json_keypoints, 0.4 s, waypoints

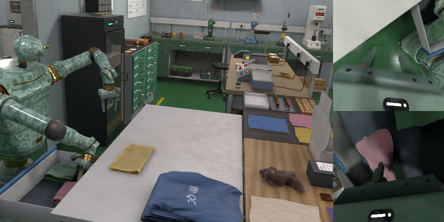R 439 -119 684, -1 -67 -75, -1 75 -67, 28. L 450 258 960, 1 0 -100, -71 -71 -1, 60. Base. Camera 1112 -1409 1599, -18 92 -34, 98 21 5
{"right": {"points": [440.1, -38.8, 774.1, 439.7, -136.4, 700.3, 439.0, -100.8, 668.6]}, "left": {"points": [449.1, 257.5, 1080.1, 421.8, 229.5, 959.8, 478.6, 286.1, 960.4]}, "base": [0.0, 0.0, 0.000]}

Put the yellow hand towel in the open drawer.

{"right": {"points": [438.9, -11.6, 803.9, 438.7, -109.4, 730.3, 438.0, -73.8, 698.6]}, "left": {"points": [449.0, 257.5, 1080.2, 421.7, 229.4, 959.8, 478.5, 286.1, 960.5]}, "base": [0.1, -0.1, 0.000]}
